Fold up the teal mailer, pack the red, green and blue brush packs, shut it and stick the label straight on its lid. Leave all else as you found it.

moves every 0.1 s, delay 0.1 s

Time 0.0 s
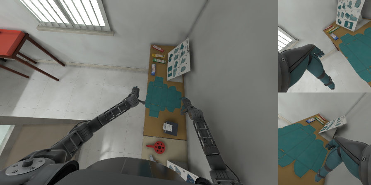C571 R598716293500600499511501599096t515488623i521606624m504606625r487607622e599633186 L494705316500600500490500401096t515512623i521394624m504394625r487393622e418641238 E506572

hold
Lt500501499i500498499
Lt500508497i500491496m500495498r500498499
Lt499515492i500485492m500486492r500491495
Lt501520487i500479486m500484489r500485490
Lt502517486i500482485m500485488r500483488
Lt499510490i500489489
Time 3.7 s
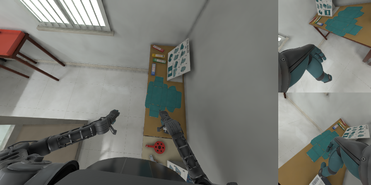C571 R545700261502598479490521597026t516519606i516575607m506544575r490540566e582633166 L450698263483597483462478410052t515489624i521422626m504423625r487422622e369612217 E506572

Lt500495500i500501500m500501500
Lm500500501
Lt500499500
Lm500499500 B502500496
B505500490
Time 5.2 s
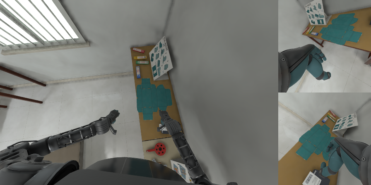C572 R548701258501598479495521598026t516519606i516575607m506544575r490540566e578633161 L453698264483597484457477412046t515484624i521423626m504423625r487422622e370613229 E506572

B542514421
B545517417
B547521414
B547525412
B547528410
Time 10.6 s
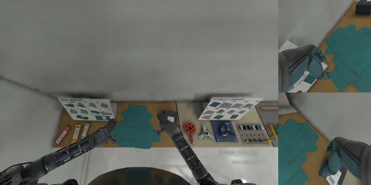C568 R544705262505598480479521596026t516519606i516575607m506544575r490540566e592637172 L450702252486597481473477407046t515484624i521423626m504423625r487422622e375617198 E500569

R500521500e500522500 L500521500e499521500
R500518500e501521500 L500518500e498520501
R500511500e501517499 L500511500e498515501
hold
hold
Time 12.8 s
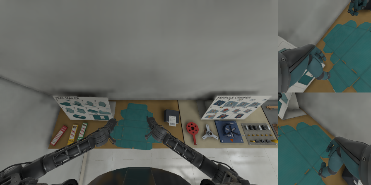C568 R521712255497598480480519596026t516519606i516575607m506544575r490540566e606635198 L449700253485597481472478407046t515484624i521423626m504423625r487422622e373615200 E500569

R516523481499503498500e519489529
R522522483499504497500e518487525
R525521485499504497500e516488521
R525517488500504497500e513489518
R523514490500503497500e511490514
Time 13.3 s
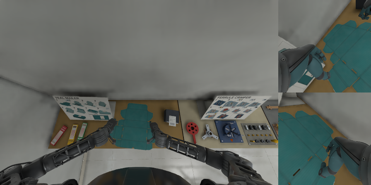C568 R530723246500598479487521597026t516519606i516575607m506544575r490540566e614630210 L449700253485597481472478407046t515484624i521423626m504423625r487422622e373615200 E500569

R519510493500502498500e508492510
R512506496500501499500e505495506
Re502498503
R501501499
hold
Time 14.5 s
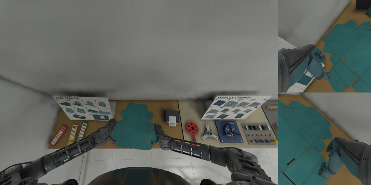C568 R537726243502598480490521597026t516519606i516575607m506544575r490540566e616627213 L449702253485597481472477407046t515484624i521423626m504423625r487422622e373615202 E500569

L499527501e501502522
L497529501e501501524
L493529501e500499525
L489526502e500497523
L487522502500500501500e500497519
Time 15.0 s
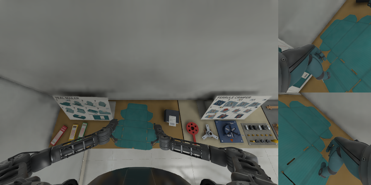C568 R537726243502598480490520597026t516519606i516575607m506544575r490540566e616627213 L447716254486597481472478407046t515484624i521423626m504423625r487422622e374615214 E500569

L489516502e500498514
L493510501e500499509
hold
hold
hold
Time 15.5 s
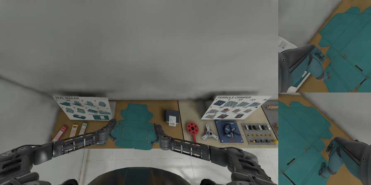C569 R539726244502598480489521597026t516519606i516575607m506544575r490540566e619627214 L446721254485597481472478407046t515484624i521423626m504423625r487422622e376615217 E500569

R500507500 L499508500
R500514500 L499516500
R500519499 L499520499500501500500
R501518499 L499518499
R504512498499499500500 L503512494500499501500
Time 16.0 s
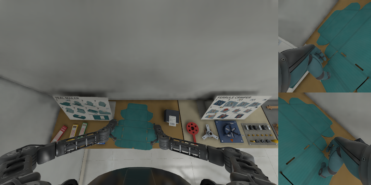C569 R539732244502598479489521597026t516519606i516575607m506544575r490540566e616629213 L445727254485597481471478407046t515484624i521423626m504423625r487422622e378618217 E500569

R507504497500498500500 L509505488500497500500
R511500497500497499500 L513501483500496500500
R511500495500496500500 L514501482500496500500
R510500497500496500500 L514501483499496500500i501499500
R511500497500496500500 L514501483499496500500
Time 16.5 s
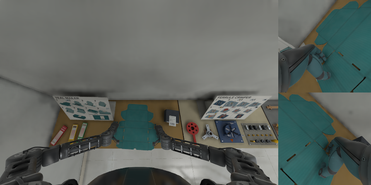C568 R542734242503598479485521597026t516519606i516575607m506544575r490540566e617627212 L448729248486597481477478405046t515484624i520423625m504423625r487422622e379622214 E500569

R510500496500496500500 L514501483499496500500
R510500496500496500500 L513501483500497500500
R507500498 L508501489
L504501493
hold
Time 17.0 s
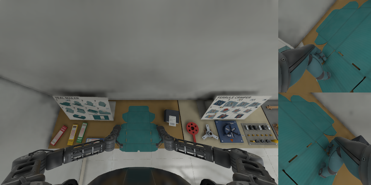C569 R547733241504598480480521596026t516519606i516575607m506544575r490540566e621625213 L455729242487597481481478404046t515484624i521423625m504423625r487422622e383624211 E500569

hold
R501500499
hold
hold
R501500499
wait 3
R501490501e505494504 L500491501e496495505
R501481501501500500500 L501482502499501500500
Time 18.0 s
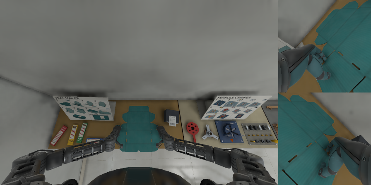C568 R546731240504598480480521596026t516519606i516575607m506544575r490540566e620624212 L453727242487597480481478404046t515484624i521422625m504423625r487422622e381624212 E500569

R494479492506500501500 L511480503500506498500i500501500
R484485479511501502500 L523486499501512495500
R477491466515501503500 L532494495501517493500
R474495464518501503500 L534499494502518493500
R473498463519501504500e480517472 L535502496502518493500
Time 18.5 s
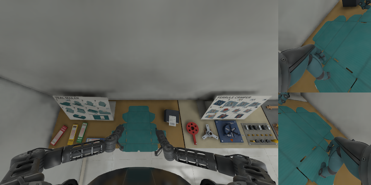C568 R537725230501600502481498598026t516519606i516575607m506544575r490540566e618626203 L466722242492598485457483411046t515484624i521423625m504423625r487422622e381624214 E500569

R472499462519501504500e476518475 L535502494502518492500
R473500463519501503500 L535502495502519492500
R472500463519501503500 L535501495502519492500
R472500462519501504500 L535502495502518493500e513509517
R473501463518500504500 L535503494501518493500
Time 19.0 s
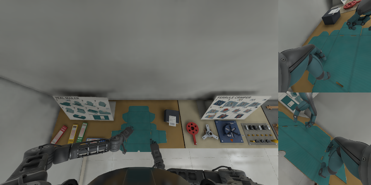C568 R524725214495595531484469594026t516519606i516575607m506544575r490540566e604635190 L482723239499599489432491427046t515484624i521423625m504423625r487422622e387628219 E500569

R477509471515500503500 L532506496501517493500
R482519479511500502500 L527510497501514494500
R489526489506501501500 L517516498501508496500
R495526496 L508518499
R499518500 L501514499500501499500
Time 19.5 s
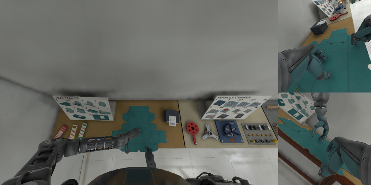C569 R518733205492588547486453587026t516519606i516575607m506544575r490540566e589641185 L496729238505599490419498441046t515484624i521423625m504423625r487422622e396633224 E500569

hold
hold
Lm500497502
hold
hold
Lm499496502
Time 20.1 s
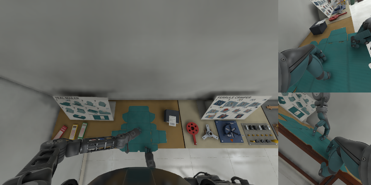C569 R518735205492588546486453587026t516519606i516575607m506544575r490540566e587642185 L496730238506599491419500442045t515484624i521423625m504425625r487422622e397633223 E500569

R500500500
Lm499495503
hold
Lm500494503
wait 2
L498505499m500493503
R500500500 L499508499
L498509499
R500500500 L498509499m499491503
hold
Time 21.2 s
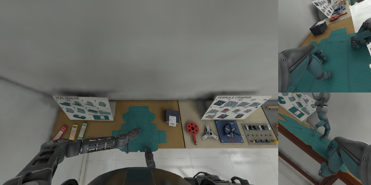C568 R516735205492588546486453587026t516519606i516575607m506544575r490540566e585642184 L494730238507599491418500442044t515484624i521423625m504426624r487422622e395633223 E500569

Lm499489504
Lt500499501m499488504
R500500501 Lm500487504
R500499507 L497510499
R500498513500499500500 L497513499m500486504
R501496516 L497514499
R502493515 L497516498m500485504
R502486511499500500500t501500500 Lm499484505
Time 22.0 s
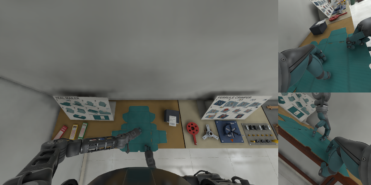C568 R515734210492588546485453587026t516518606i516575607m506544575r490540566e587642186 L495730238506599491418500442044t515484625i521423625m504426624r487422622e395634224 E500569

R501478510498500499500 Lm499483505
R501473512495500499500e524492508 Lm500482505
R500472519492500499500 Lm500481505
R500475527489500498500 Lt501499500m500480505
R501481533489500498500t499503499
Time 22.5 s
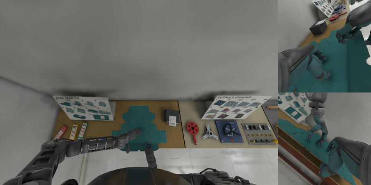C568 R515723217494593536484463592028t517516607i516575607m506544575r490540566e598638190 L495730238506599491418500442044t515484625i521423625m504426624r487422622e395634224 E500569

R501489536489500498500t499503498 Lm500479505
R501497536490500498500t499504498
R500503532492500499500 Lm500478505
R501506524495500499500t499504498
R502500503501501500500t499503498 Lt501499500
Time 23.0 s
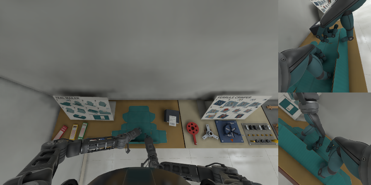C568 R515722230496597522483477596026t517518606i516575607m506544575r490540566e602637196 L495730238506599492418500442044t515484624i521423625m504426624r487422622e395634223 E500569

R502491481506501501500 Lm501477504
R503486464508500501500e502497486
R504484463507500501500
R507476481498500499500 Lm500477505
R509469499490500498500t500499500 Lt500499501
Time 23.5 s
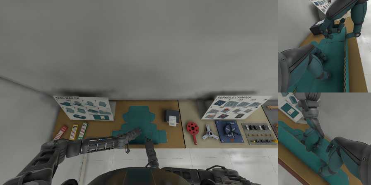C568 R516717220495595530485469594024t516521605i516575607m506544575r490540566e604635190 L494730238506599492418500442044t515483624i521423625m505425624r487422622e395634223 E500569

R508476508490500498500t500498501
Lt500500501m500477504
Rt500498501
R502500500
L498516499
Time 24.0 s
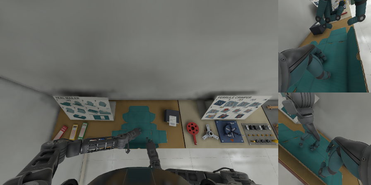C568 R518709221497598520484480597026t516518606i516575607m506544575r490540566e609632191 L494730238506599491418500442044t515482624i521423625m504425624r487422622e395634223 E500569

R502499508498500500500 L498511499m499477504
R501499522495501499500 L498502499499500501500t500501501
R502499539491502499500 L499497496502501503500t500495500i500505500m500497503r500505500
R501498551488503498500e500503526 L500494491508502505500m500503501
R500498557486504498500e497504532 L501495485514503508500t500494499i500505500m500513498r500505500
R498499558486504499500e493506534 L500495482517503509500t500498499i500501500m500503498r500504500
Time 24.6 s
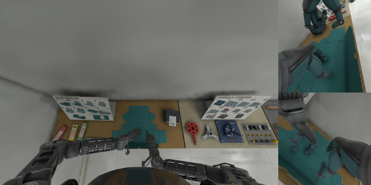C569 R521709237499600507486493599026t516518606i516575607m506544575r490540566e611633201 L496728236501600498418500443039t515478625i521427625m504421627r487426622e397634218 E500569

R496503557488503499500e489508533 L499498483518503509500t501485496i499508498m500503498
R495506557491502499500e485509533 L500499483518503509500t500499500i500502500m500505500
R492510556493502499500e480509532 L500500483518503509500m500505500
R489513554495501500500e477508531 L500502482517503509500m500504501
R487515553497501500500e474508530 L500507486514502507500t500493499i500504499m500501499
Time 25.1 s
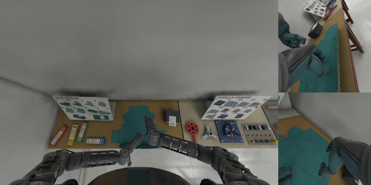C569 R518712264501599490491510599026t516518606i516575607m506544575r490540566e603638217 L495727229486595529415503448029t515474624i521431625m504429625r488430622e401638207 E500569

R486517551e473507528 L500512492508501504500t500501500i500499500m500502500
R486518551e471506528 L499512498i500499500m500501500
R485519551 L499507501
R486517548 Lt500504501i500497501
R487515541 Li500496501
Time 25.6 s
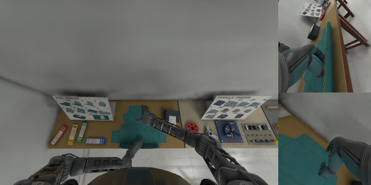C568 R509721290501599488492512599026t516518606i516575607m506544575r490540566e586641231 L493730226483591539413505450026t515473623i521434624m504430625r488430622e403640205 E500569

R491511528 Lt500505501i501495502
R496505514
R500502503 Lt501506501i501494502
Li501493502
hold
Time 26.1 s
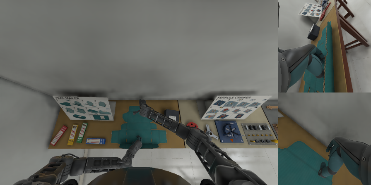C568 R506724299501599488492512599026t516518606i516575607m506544575r490540566e580641235 L493730226483591539413505450029t514476624i521434625m504430625r488430622e402640205 E500569

L498506501t502503501i501492502
L498508501i501491501
L498511501i502491501
Li502490502
Lt503502501i502490502
Lt504501501
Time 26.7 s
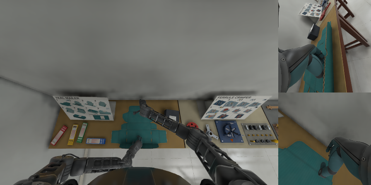C568 R506725299501599488492512599026t516518606i516575607m506544575r490540566e580641235 L493730225483591539413505450030t513477625i520433625m504430625r488430622e403640205 E500569

Li503489502
Lt505501500i503489502
R501503500 L497512501i503488502
R501509501 L497514501t505501500
R500515500 L497515501t506500501i503487502
R500517501
R501518500 Lt507499501i504486502
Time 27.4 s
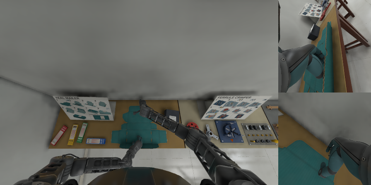C568 R505730299501599488492512599026t516518606i516575607m506544575r490540566e578641235 L493730225483590539413505450031t513477624i520433625m504430625r488430622e403640205 E500569

R502517501
R502513499 Lt508500501i504486503
R501506496e499500501 Lt508500501
R501502492 Li505485503
R502500490 Lt509499500
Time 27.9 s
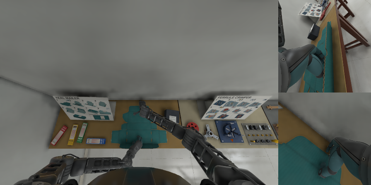C568 R505735298501599488492512599026t516518606i516575607m506544575r490540566e576642235 L493730225483590539414505450030t513477625i520433625m504430625r488430622e403640205 E500569

R502500488 Li505484502
R502501487 Li505483502
R502502487 L497515501t509498500
Ri501493499 Li505482502
Ri501490498
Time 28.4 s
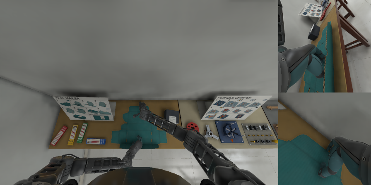C568 R505734295500599489492511599031t516518606i515584609m506544575r490540566e577642232 L493730226483591539413505450031t514477624i521433625m504430625r488430622e403640205 E500569

R503504493i502487498 Lt509497500i504481502
Ri502486497
Ri502484497 Li504481502
R503503491503500499500i502483497 Lt509497500i504480502
R503502490506500500500i503482496 Li503480502
R503501488508500500500i503482495
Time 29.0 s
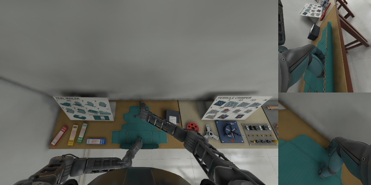C568 R505734295501600494492506599030t516518606i515582609m506544575r490540566e578643231 L493730225483591539413505451030t515477624i522432625m504430625r488430622e403640204 E500569

R502501488509499501500i503481494 Lt509497500i503479502
R502501487510499501500i503480494
R502502487511500501500i503479493
R502502487512500501500 Lt510496500i503478502
R501503486512500501500i503478492e501503487
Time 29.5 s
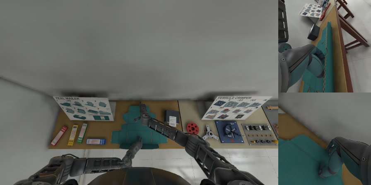C568 R506733296499599513492487599029t516518606i516580609m506544575r490540566e579644225 L493730225483591539413505451030t514476624i521432625m504430625r488430622e403640204 E500569

R502503485512500501500i501487497e501503488
R502503485513500501500t500505499i500490498m500500498r500500498e499503488 Li502477502
R502503484514499501500t500510498i501487496m500500497r500500497
R502502486514499501500t501512498i502482494m500500497
R502499487513500501500t501511498i503479493m500500497r500500497
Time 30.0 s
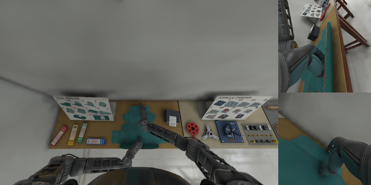C568 R505731294497593537492463593021t516528605i515583611m506544572r490540564e578645221 L493730225484591539413505451030t514475624i521431625m504430625r488430622e403640205 E500569

R502496487510500501500m500500497r500500497 Lt511497499i503477501
R502492486501500500500t501503499m500500497
R502489486491500499500t501500500m500500497r500500497 L499515502
R502488485483500498500t500498501i503482494m500500497 Lt511497500
R503488489481500498500t500497501i502491496m500500497r500501497 Lt512497500
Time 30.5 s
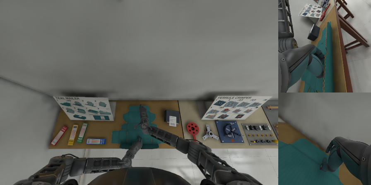C568 R505727289497595531492469595007t517532604i518565605m506544567r490540560e582645218 L493730225484591539413505451029t514475624i520430625m504430625r488430622e403640205 E500569

R503491505482500498500t499486503i498511503m500500506r500500506
R503498514483500498500m500499508r500499506e500496521 Lt512499500
R503503520483500498500m500500507 Li504478502
R506505521483500498500r500500503 Lt512500500
R512509518484500499500 Lt513500500i505479502
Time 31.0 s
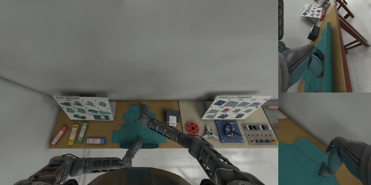C568 R506726294500600501492499600026t516519607i516575608m506544574r490539565e582643227 L493730225484591539413505451029t515475624i520430625m504430625r488430622e403640205 E500569

R516511516486500499500r500501501
R517513511491500499500
R513513506
R509510500 Lt512500501
hold
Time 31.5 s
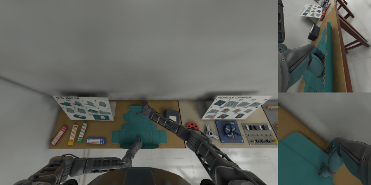C568 R511732298501599488491512599026t516518607i516575608m506544574r490540566e581641232 L493730225484590539413505451029t515475624i521431626m504430625r488430622e403640205 E500569

Lt512501501
hold
L499514502
Li504478501
Lt511502500
Lt511503500
R503500501
R504500501 Lt511503500
R505500501
